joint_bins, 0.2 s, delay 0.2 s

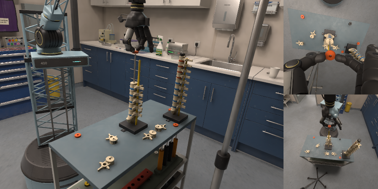R joints -22 29 4 83 0 69 -90, 706 311 417, -3 2 -100, -43 90 3, 24, tips 0 -26 158, 30 109 169, 0 21 160, -30 101 174. Torso joints 570. Camera 1521 -140 557, -79 49 -36, 50 86 6

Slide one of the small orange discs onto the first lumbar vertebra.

128 128 128 129 128 126 128 15 128 128 128 128 128 128 128 128 128 128 128 128 128
